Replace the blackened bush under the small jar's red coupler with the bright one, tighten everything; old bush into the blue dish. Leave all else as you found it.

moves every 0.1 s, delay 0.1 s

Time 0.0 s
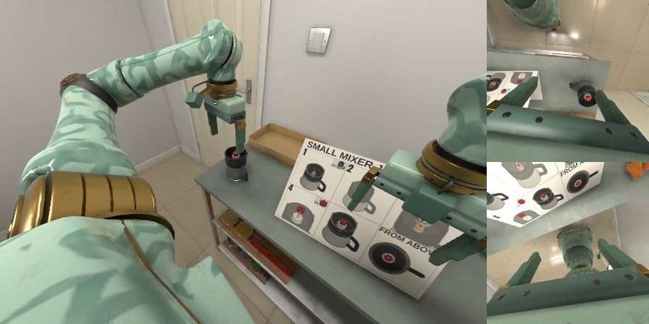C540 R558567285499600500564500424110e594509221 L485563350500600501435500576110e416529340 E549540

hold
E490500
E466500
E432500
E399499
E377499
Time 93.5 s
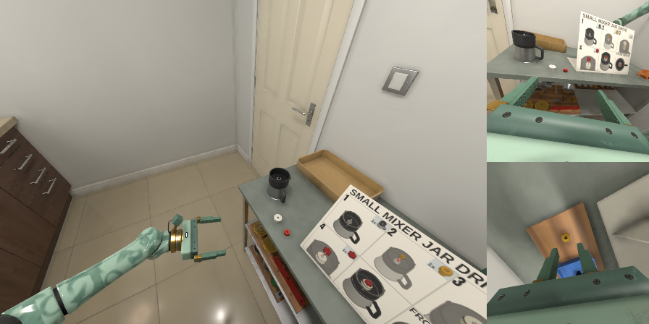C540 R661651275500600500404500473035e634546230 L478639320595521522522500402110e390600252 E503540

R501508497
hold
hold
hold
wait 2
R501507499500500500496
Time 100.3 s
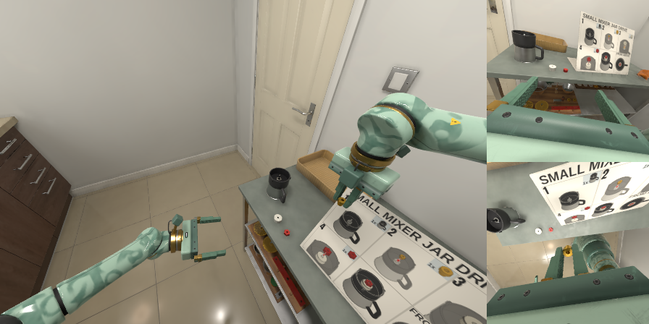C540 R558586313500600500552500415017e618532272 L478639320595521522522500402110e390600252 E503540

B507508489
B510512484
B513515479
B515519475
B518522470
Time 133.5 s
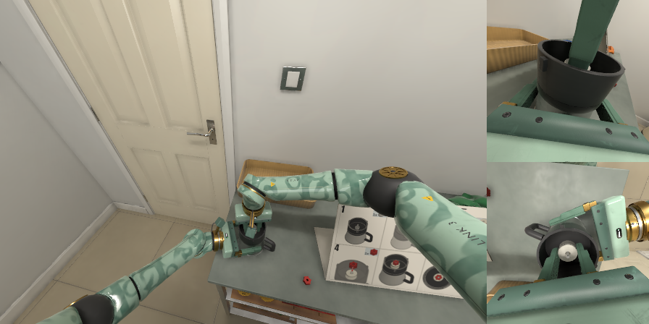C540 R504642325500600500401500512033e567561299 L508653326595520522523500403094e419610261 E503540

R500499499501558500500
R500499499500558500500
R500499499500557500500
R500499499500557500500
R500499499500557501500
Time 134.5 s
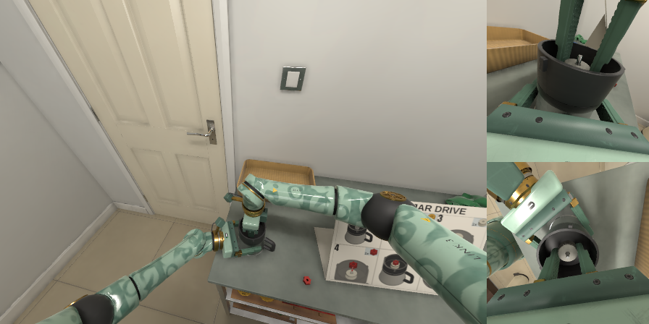C540 R504642325500600499521501598043e568571295 L508654327595521523523500403094e419610261 E503540

hold
R500500499501497500500
R500500499500486500500
R500500500500472500500
R499499500500458500500
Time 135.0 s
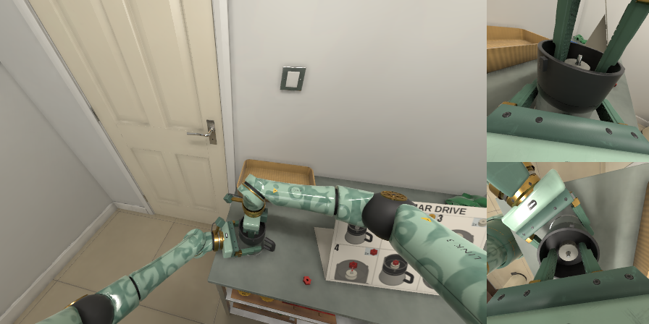C540 R504642324500600500507500600043e568570295 L508654327595521523523500403094e419610261 E503540

R500500500500448500500
R500499500500443499500
R500499500500442499500
R500499499499442500500
R500500500499443500500
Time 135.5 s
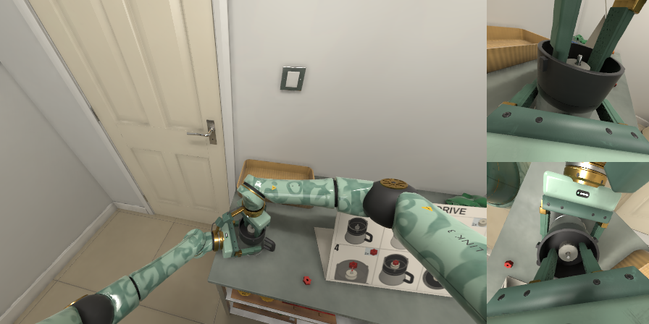C540 R504642325500600500422500563043e567563298 L508654327595521523523500403094e419610261 E503540

R500500500500443500500
R500499500500442500500
R500499500500442499500
R500499500500442499500
R500500499499442500500
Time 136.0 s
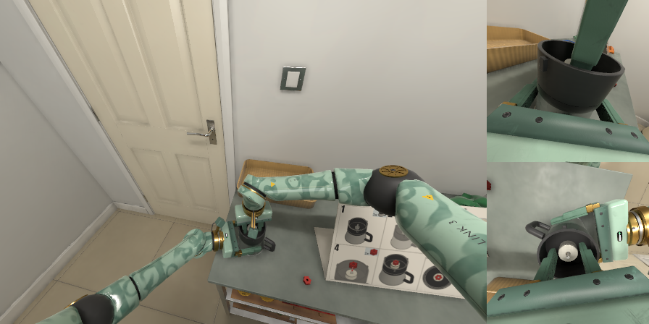C540 R504642325500600500406501465043e565556300 L508654327595521523523500403094e419610261 E503540

R500499500499442500500
R500499500500443500500
R500499500500443500500
R500500499499442499500
R500500500499442499500
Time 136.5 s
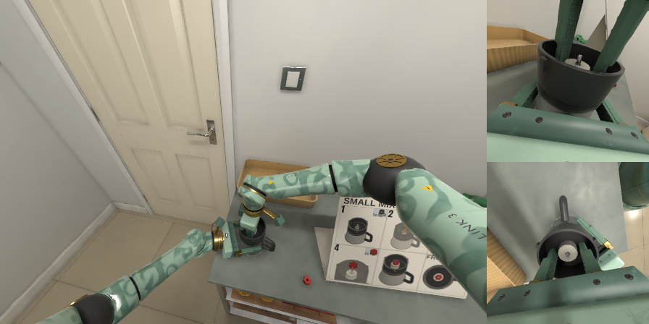C540 R504642325500600500494500400043e563551302 L508654327595521523523500403094e419610261 E503540

R500500500500443500500
R500499500500443500500
R500499499499442500500
R500499500499444499500
R500500500500452500500
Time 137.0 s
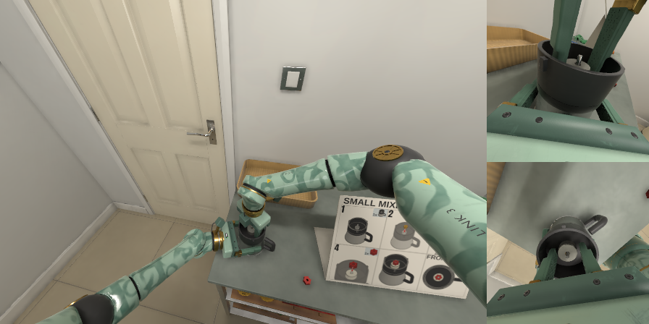C540 R504642325500600500577500436043e560547302 L508654327595521523523500403094e419610261 E503540

R500500500500463500500
R500499499500479500500
R500499499500492500500
hold
hold
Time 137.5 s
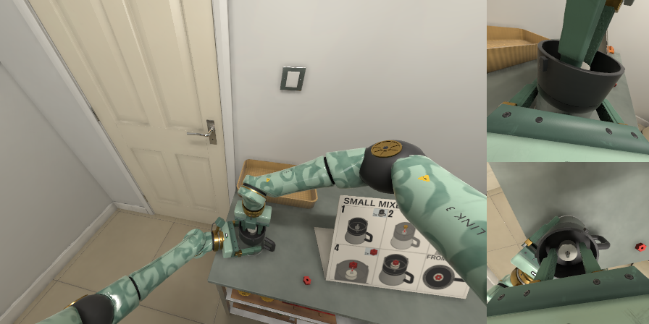C540 R504642324500600500597500477043e560546303 L508654327595521523523500403094e419610261 E503540

R500500500500501500460
R500500500500500500460
R500500500500500499490
R500500500500500500490
R501500500500502500490
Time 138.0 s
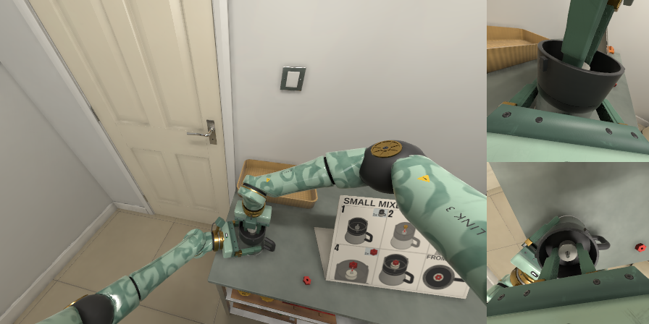C540 R504642325500600500597500476033e560546303 L508654327595521523523500403094e419610261 E503540

R500500500500512500500
R500500500500525500500
R500500500500540500500
R500500500500551500500
R501500500500556500500
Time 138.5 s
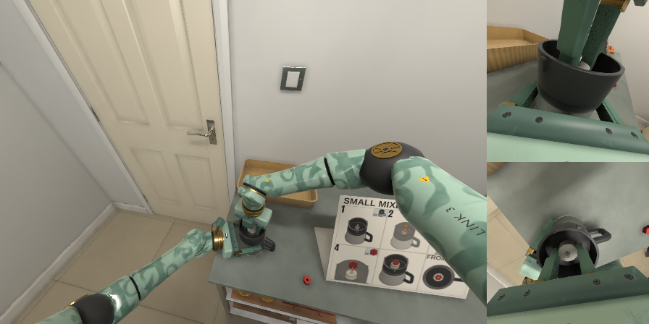C540 R504642325500600500572500430033e561547302 L508654327595521522523500403094e419610261 E503540

R501500500500557500500e506510498
R501500500501558500500
R501500499501558500500
R500500499501558500500
R500500500501558500500
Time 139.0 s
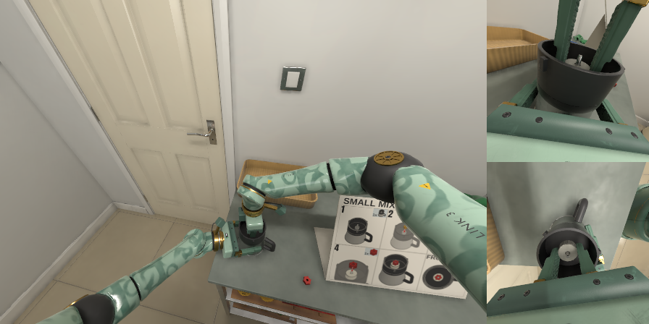C540 R504642325500600500486500401033e563552301 L508654327595521522523500403094e419610261 E503540

R500500500501558501500
R500500499501558501500
R500500499501558500500
R500500499501558500500
R500500499501558500500
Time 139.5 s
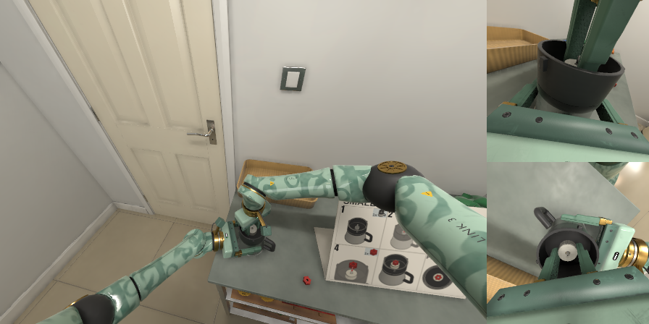C540 R504642325500600500407500463033e566558300 L508654327595520522523500403094e419610261 E503540

R500500499500558500500
R500500499500559500500
R500500500500559500500
R500500500500559500500
R500500500500559501500
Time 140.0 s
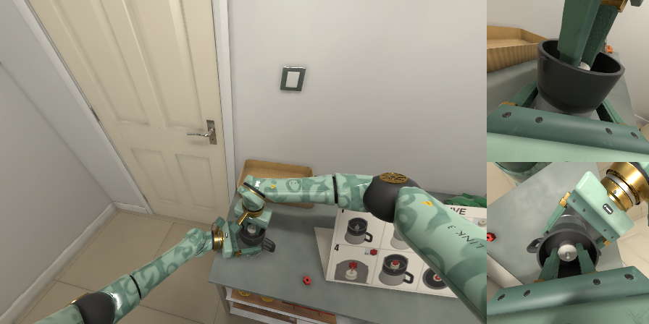C540 R504642325500600500420500560034e567564298 L508654326596521521521500402094e419609262 E503540

R500500500501548500500
R500500499501536500500
R500500499500520500500
hold
R500500500500502500500
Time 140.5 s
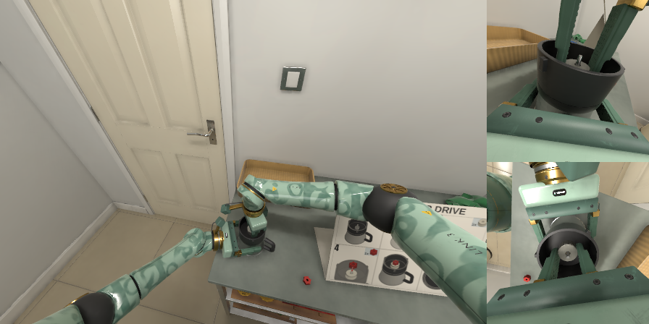C540 R504642325500600500471500596033e568568296 L508654326595521521522500402094e419610262 E503540

hold
hold
R500500500500501500513
hold
hold
hold
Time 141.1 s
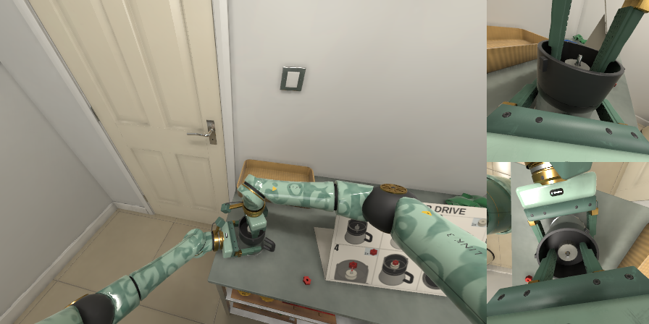C540 R504642325500600500472500596045e568568297 L508654327595521522523500403094e419610261 E503540

R500498499500498500500
R500489499500487500500
R500478499500474500500
R502468499500463500500
R506466496499457500496
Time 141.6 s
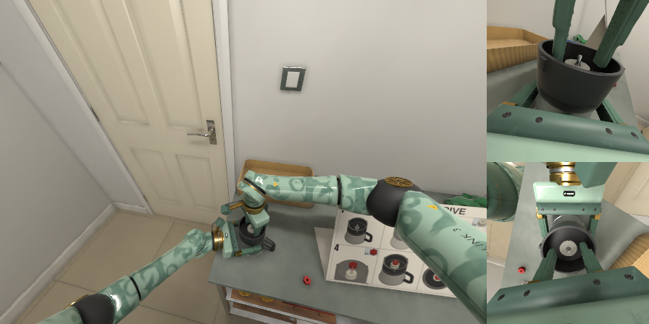C540 R504634324500600500442500582045e570561299 L508654327595521522523500403094e419610261 E503540

R518475487499451499500
R530488478499447499500
R537498474499445499500
R538503473499444500500
R537508473499444500500
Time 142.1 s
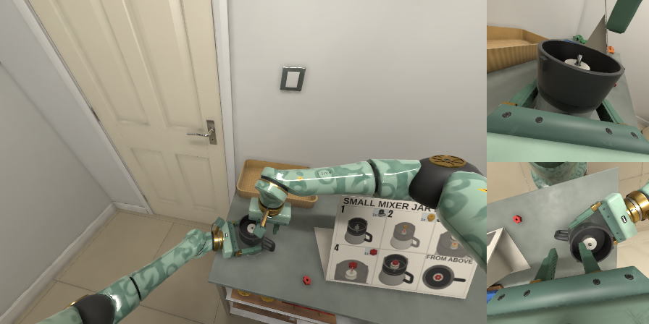C540 R519628314500600500400500501041e585549297 L508654327595520522523500403094e419610261 E503540

R537512473499445499500
R537516474499445499500
R535518475499445500500
R534520475499445500500
R534521476500445499500
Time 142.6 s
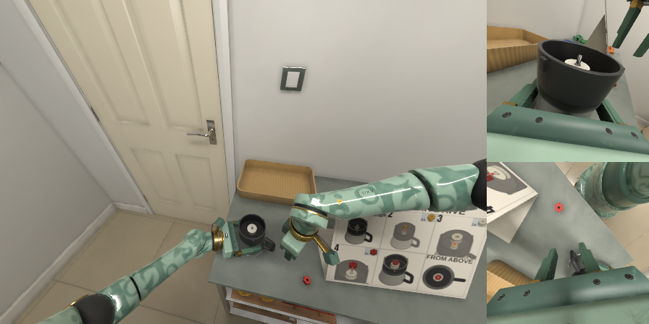C540 R537637301500600500446500416041e599545290 L508654327595520522523500403094e419610261 E503540

R531525477500448499500
R526530480499454500500e515514487
R518533487499472500500e513527486
R512533492e506528490
R505526497
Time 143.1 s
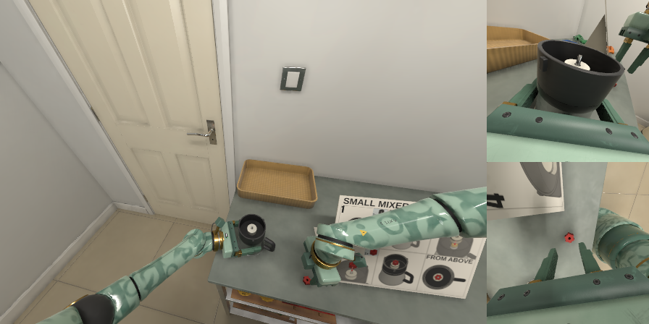C540 R549652292500600500507500400041e605552284 L508654327595521523523500403094e419610261 E503540

R501516499500500500500
R500507499
R500502499
hold
hold
hold
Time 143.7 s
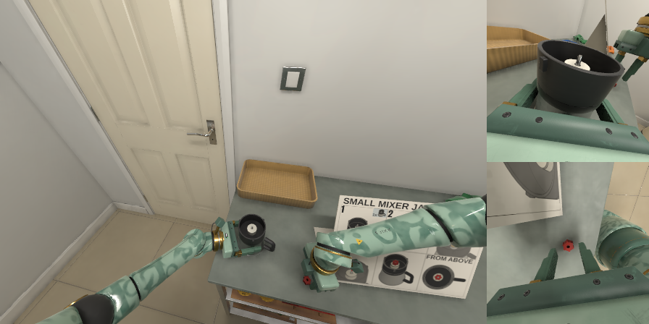C540 R549657292500600500507500400041e605556284 L508654327595521523523500403094e419610261 E503540

hold
R499505500500503500495
R497511500501505500500
R497514499501504500500
R499514499500502500500
R500511500
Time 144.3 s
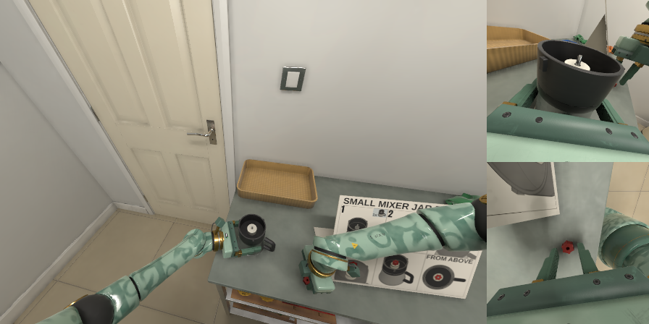C540 R549662291500600500501500400036e603560284 L508654327595521523523500403094e419610261 E503540

R500507500
R499503500
R500501500
hold
R500500500500500500463
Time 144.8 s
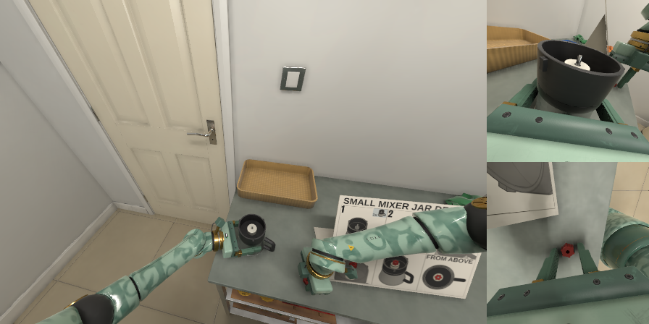C540 R549664291500600500501500400036e603561283 L508654327595521523523500403094e419610261 E503540

hold
hold
hold
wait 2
R500488500
R500477500
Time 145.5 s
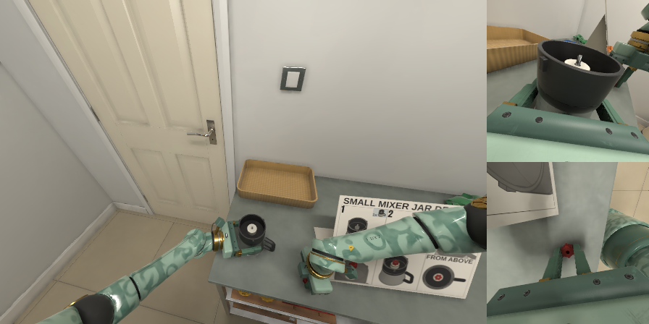C540 R548663291500600500501500400022e603560283 L508654327595521523523500403094e419610261 E503540

R500466500
R498460500
R493458504500497499500
R487459509500490499500
R478463516499477499500
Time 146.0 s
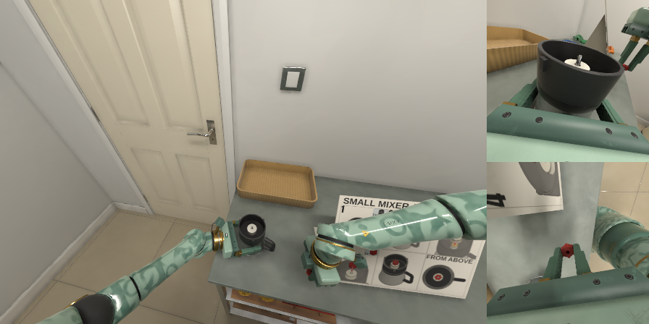C540 R546643294500600501508501400022e606547285 L508654327595521523523500403094e419610261 E503540

R471468521499464500500
R466473525499457500500
R464476526500455500500
R462479527500455500500
R462482528500456500500
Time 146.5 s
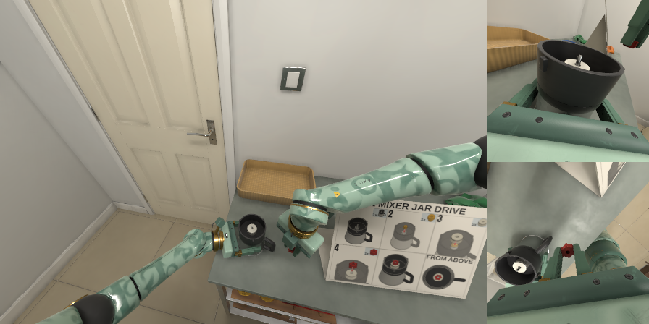C540 R529629306500600500573500431022e588534296 L508654327595521523523500403094e419610261 E503540

R461487529500455500500
R460491530500455500500
R460496530500456500500
R462501528500457500500
R472511520500462500500
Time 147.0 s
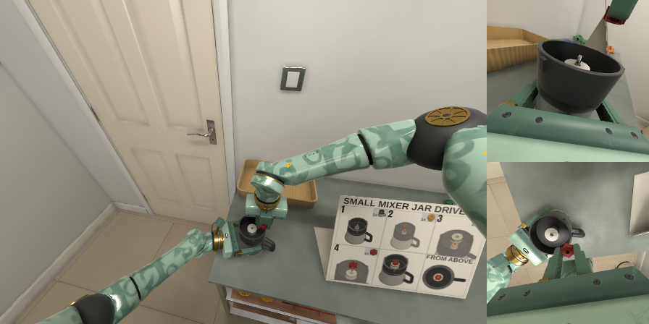C540 R507626323500600499599500511022e566532302 L508654327595521523523500403094e419610261 E503540

R484520512501468500500
R494521505501478500500
R499515501501486500500
R501507499
R501502499500498500500
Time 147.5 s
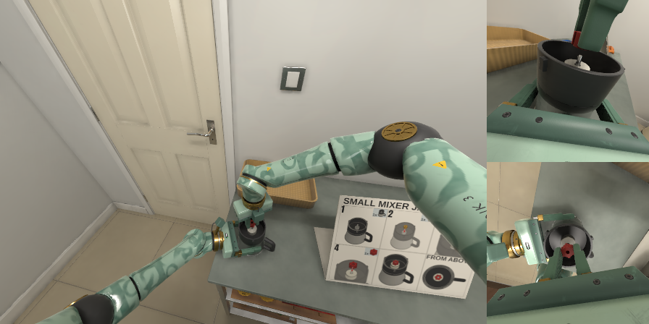C540 R504633325500600500592500539022e560538303 L508654327595521523523500403094e419610261 E503540

hold
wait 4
R500504500
R500507499
R500508499
R500506500
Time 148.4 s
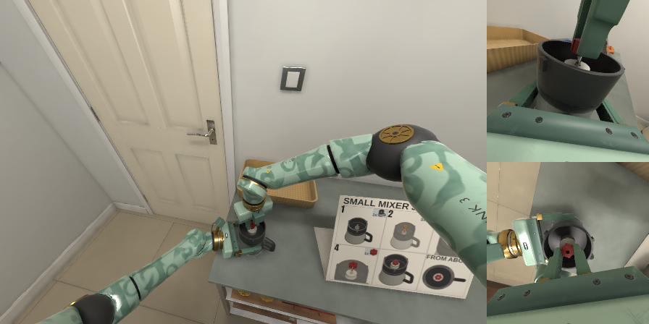C540 R504635324500600500592500539022e559539303 L508654327595521523523500403094e419610261 E503540

R500505500
R500505500
hold
hold
R500504500500517500500
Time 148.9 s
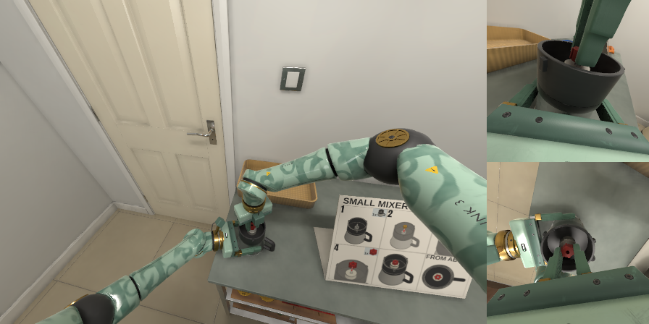C540 R504637325500600500592500539022e559540303 L508654327595521523523500403094e419610261 E503540

R500504500501535500500
R500504500501549500500
R500504500500555500500
R500503500500558500500
R500503500501558500500
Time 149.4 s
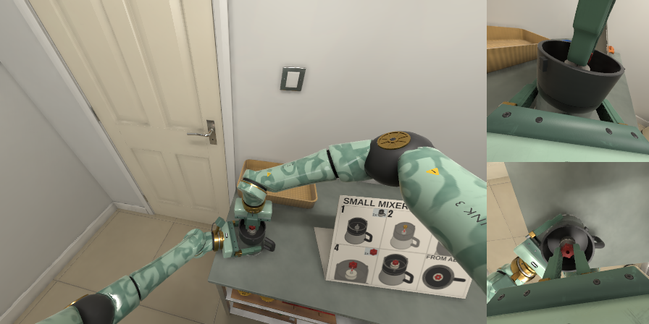C540 R504637325500600500595500468022e561543303 L508654327595521523523500403094e419610261 E503540

R500503500501558500500
R501503500501559501500
R501503500500559501500
R501503500500558500500
R501503500501558500500
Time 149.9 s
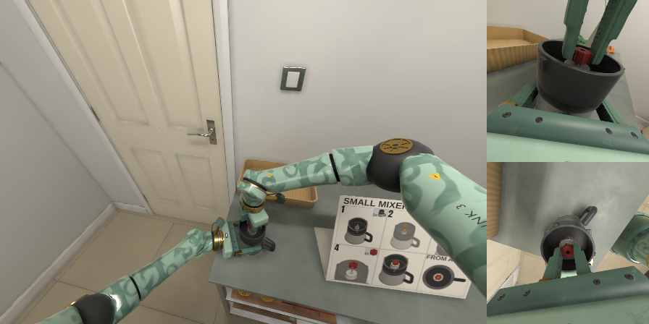C540 R504637325500600500520500402022e563546302 L508654327595521523523500403094e419610261 E503540

R501503500501559500500
R501503500500559501500
R501503500500558500500
R501503499501559500500
R501503499501559500500
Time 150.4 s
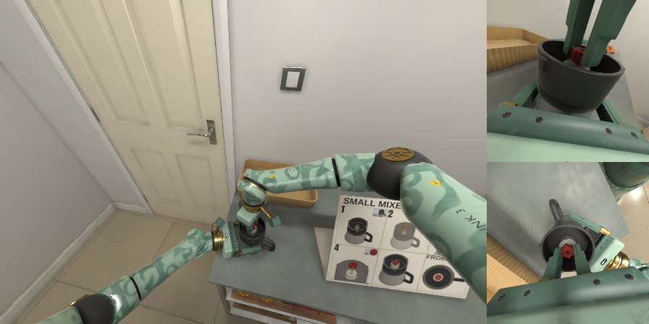C540 R504637325500600500425500434022e565551302 L508654327595521523523500403094e419610261 E503540

R501503499500559500500
R501503499500558500500
R501503499501558500500
R500502499501559500500
R500502499500559501500
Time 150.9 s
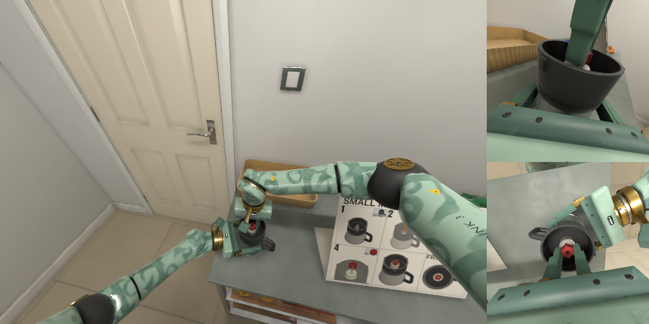C540 R504637325500600500409500541022e567556300 L508654327595521522523500403094e419610261 E503540

R500502499500559501500
R500502499501558500500
R500502499501557500500
R500502499501553501500
R500502499500545501500
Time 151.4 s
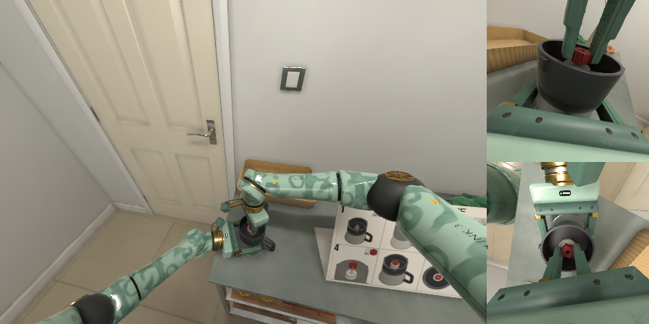C540 R504637325500600500479500598022e569563298 L508654327595521522523500403094e419610261 E503540

R500502500500527500500
R500502500500511500511
hold
hold
hold
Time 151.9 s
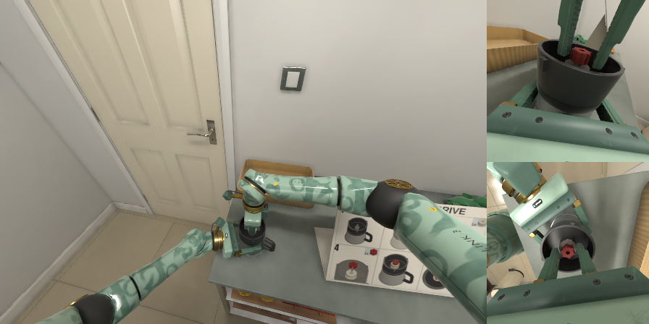C540 R504638325500600499512501599033e569565297 L508654327595521523523500403094e419610261 E503540

R500499499501497500500
R500499499500482500500
R500499500500466500500
R500499500500453500500
R499499500500446500500
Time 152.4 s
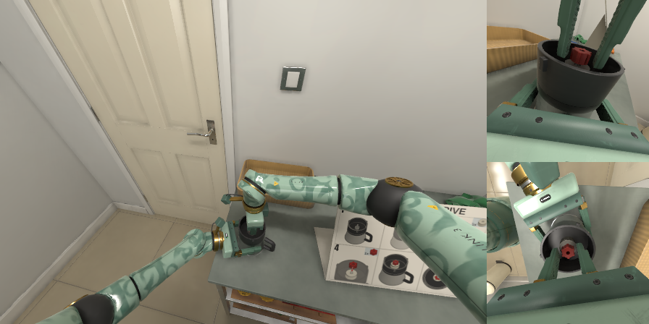C540 R504638325500600500479500598033e569562298 L508654327595521523523500403094e419610261 E503540

R499499500500443499500
R500499500500442499500
R500499500499442499500
R500499500499442500500
R500499499500442500500
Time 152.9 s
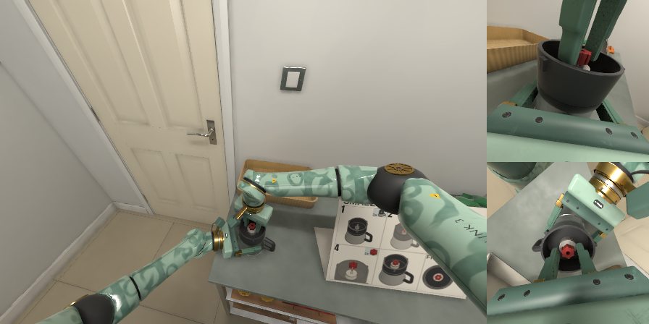C540 R504637325501600500405501531033e567555301 L508654327595521523523500403094e419610261 E503540

R500500499500442500500
R500500500500442500500
R500500500499443500500
R500499500500442499500
R501499500500442499500
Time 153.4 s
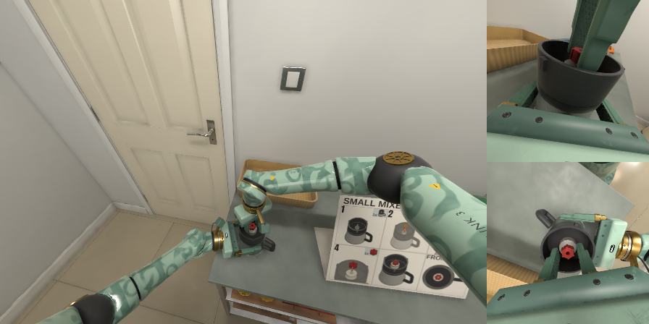C540 R504637325500600500425500434033e565550302 L508654327595521523523500403094e419610261 E503540

R500499500500443500500
R500500500499443500500
R500500499499442499500
R500499499500442499500
R500499500500442500500
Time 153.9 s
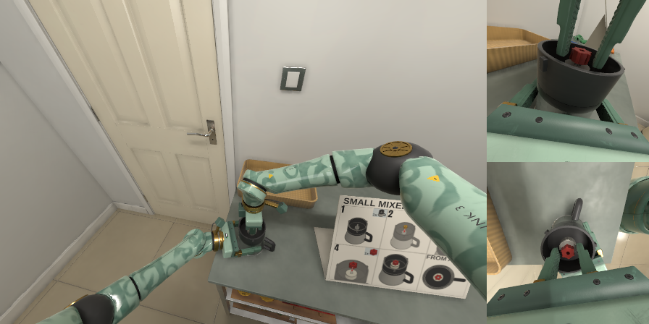C540 R504637325500600500530500405033e562545303 L508654327595521523523500403094e419610261 E503540

R500500500499442500500
R500500500499442500500
R500499500500443499500
R500499500500443499500
R500500499499443499500
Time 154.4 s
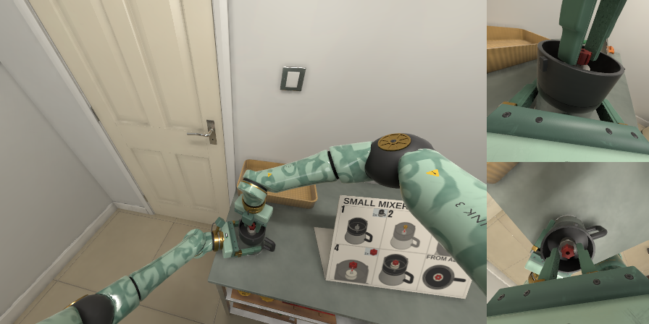C540 R504637325500600500595500468033e560541303 L508654327595521523523500403094e419610261 E503540

R500500500499448500500
R500500500500456500500
R501499500500474500500
R500499499500490500500
R500500500
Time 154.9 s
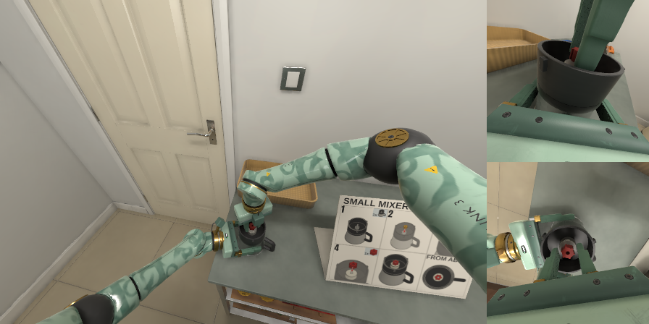C540 R504637325500600500592500539033e559540303 L508654327595521523523500403094e419610261 E503540

R500500500
R500500500500500500467
hold
hold
hold
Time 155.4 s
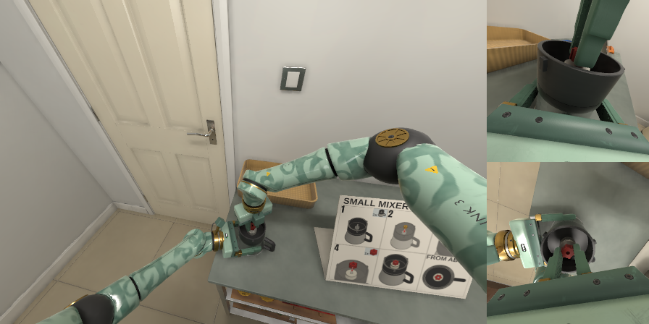C540 R504637325500600500592500540022e559540303 L508654327595521523523500403094e419610261 E503540

R500500500500503500500
R500500500500518500500
R500500500500535500500
R500500500500548500500
R500500500500554500500
R500500500501557500500
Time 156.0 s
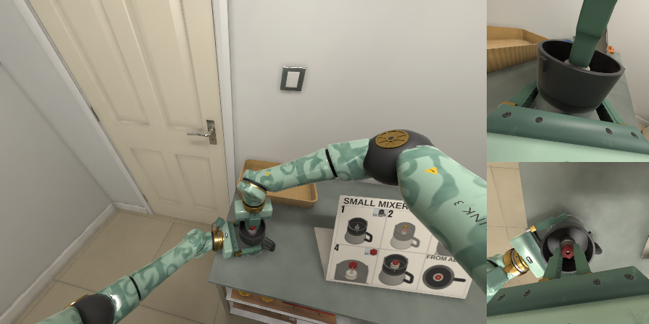C540 R504637325500600500597500477022e560542303 L508654327595521522523500403094e419610261 E503540

R500500500501557501500
R500500500501558501500
R500500500500558500500
R500500500500558500500
R500500500501558501500
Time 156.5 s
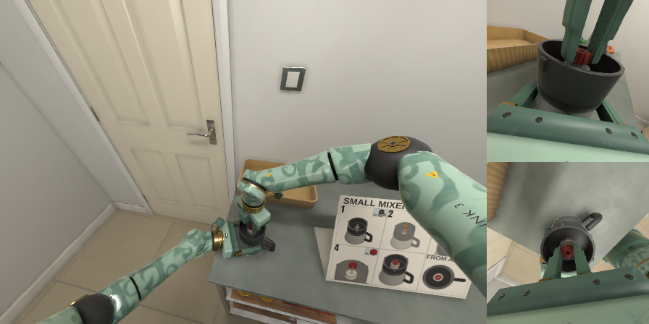C540 R504637325501600499529499404022e562545303 L508654327595521523523500403094e419610261 E503540

R500500500501558501500
R500500500501558500500
R500500500501558500500
R500500500501558500500
R500500500501557500500
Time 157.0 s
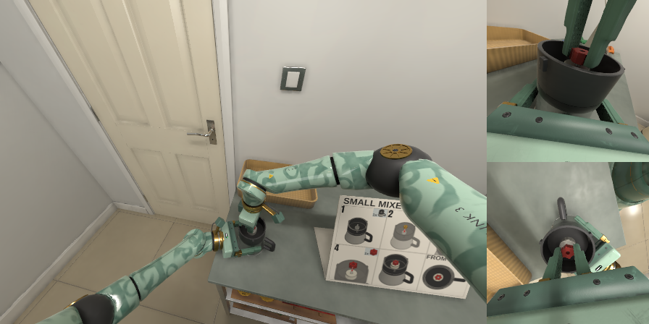C540 R504637325500600499432500427022e564549302 L508654327595521522523500403094e419610261 E503540

R500500500501557500500
R500501500501558500500
R500501499501558500500
R500501499501558500500
R500501500501558500500
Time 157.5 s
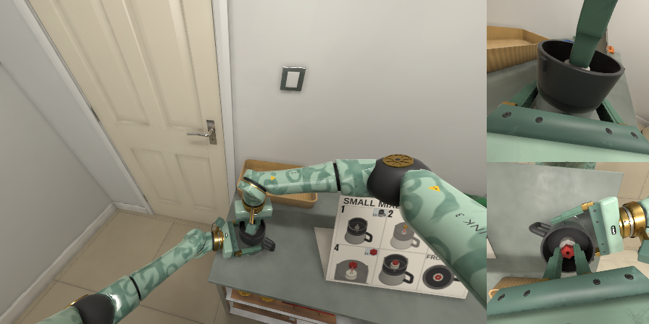C540 R504637325500600500401500512022e567554301 L508654327595521522523500403094e419610261 E503540

R500501500501557500500
R500501499500558500500
R500501499500558500500
R500501499501557500500
R500501499501552500500
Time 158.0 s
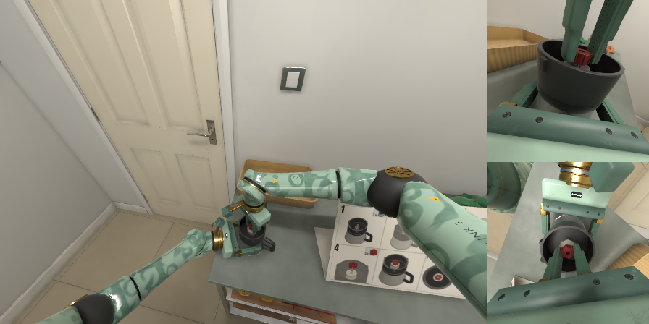C540 R504637325500600500461500592022e568561299 L508654327595521522523500403094e419610261 E503540

R500501500500544500500
R500501500500526500500
R500501500500510500511
hold
hold
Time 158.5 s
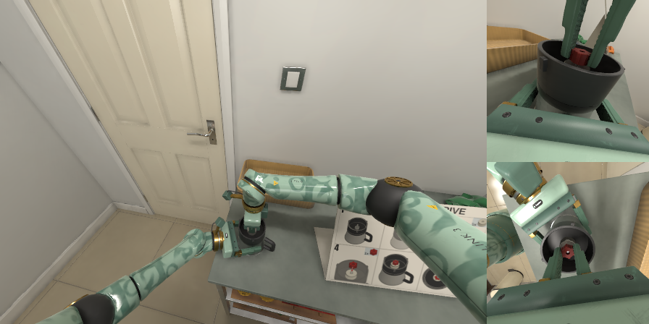C540 R504638325500600499512501599033e569564298 L508654327595521522523500403094e419610261 E503540

R500500499
R500499499501496500500
R500499499500482500500
R500499500500466500500
R500500500500453499500
